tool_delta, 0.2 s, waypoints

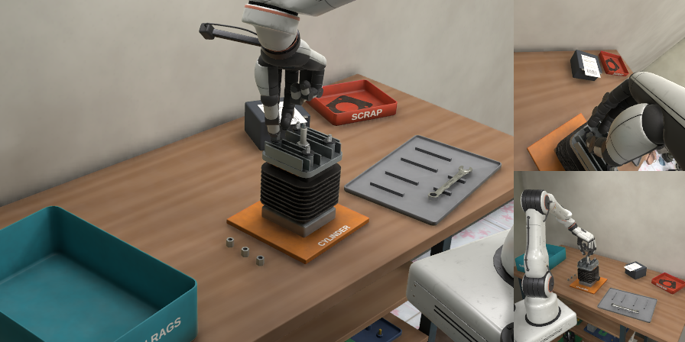R 53 685 1400, 1 100 -1, 27 1 96, 14, tips 21 49 176, 34 84 179, 9 84 178, -14 58 93, -31 56 85. Base. Camera 904, 1 49 87, 100 -2 0

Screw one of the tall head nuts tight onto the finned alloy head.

R498499501499502452501t499500500i500500500m500500499r500500500l501500499 B500500500
